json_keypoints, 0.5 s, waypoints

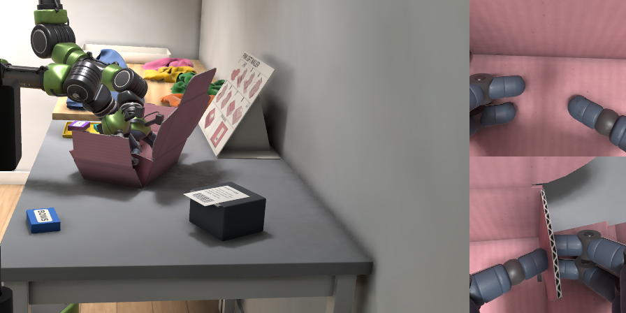R 554 -128 831, 54 -13 -83, 2 -98 17, 0, tips 0 -6 128, 12 8 129, -12 7 131. L 534 36 784, 48 7 -87, -1 -100 -9, 36, tips 0 24 125, 12 -26 130, -12 -32 127. Base. Camera 1167 -1415 1284, -26 92 -28, 95 29 7
{"right": {"points": [488.6, -112.3, 930.9, 553.3, -118.3, 829.5, 553.8, -138.0, 833.0], "thumb": [0.0, -6.3, 127.5], "index": [11.5, 8.2, 128.8], "middle": [-11.5, 6.7, 131.4]}, "left": {"points": [476.3, 26.6, 889.0, 533.7, 7.8, 781.6, 534.2, 63.4, 786.6], "thumb": [0.0, 24.1, 124.9], "index": [11.5, -25.6, 129.8], "middle": [-11.5, -32.0, 126.6]}, "base": [0.0, 0.0, 0.000]}

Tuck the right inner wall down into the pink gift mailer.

{"right": {"points": [462.1, -108.3, 900.3, 535.3, -116.9, 805.1, 536.0, -136.4, 809.5], "thumb": [0.0, 5.5, 120.6], "index": [11.5, -3.3, 123.8], "middle": [-11.5, -6.3, 120.4]}, "left": {"points": [462.7, 38.2, 936.0, 519.2, 20.1, 827.9, 519.4, 75.9, 833.3], "thumb": [0.0, 26.1, 128.7], "index": [11.5, -25.1, 129.0], "middle": [-11.5, -27.4, 129.6]}, "base": [-0.1, 0.0, 0.001]}
